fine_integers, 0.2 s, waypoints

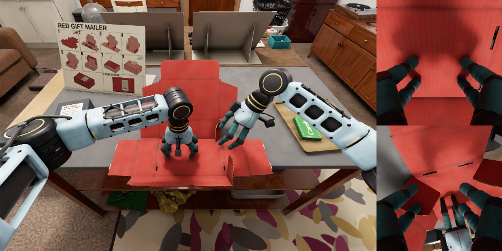R 482 -128 860, -9 43 -90, -97 15 17, 61, tips 18 -39 131, 19 39 131, -19 39 131, -19 -39 131. L 461 29 797, 0 0 -100, 0 100 0, 62, tips 19 39 131, 19 -39 131, -19 -39 131, -19 39 131. Base. Head 0 49. Camera 129 -1 1311, 66 0 -75, 0 -100 0
48215,-12829,85968,-18242,22100,5874,6135,1799,-3898,13059,1857,3857,13128,-1857,3938,13097,-1857,-3934,13119,46131,2864,79703,-62,31388,71,6158,1860,3884,13127,1857,-3894,13082,-1857,-3891,13082,-1857,3915,13129,0,0,0,10,8484

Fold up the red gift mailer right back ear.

48682,-10027,83724,-20752,22311,2719,6170,1796,-3902,13055,1857,3881,13130,-1857,4016,13099,-1857,-3750,13123,45919,2896,78346,-26,31403,-6,6871,1860,3955,13129,1857,-4585,13120,-1857,-3911,13150,-1857,3964,13146,7,-4,1,10,8484
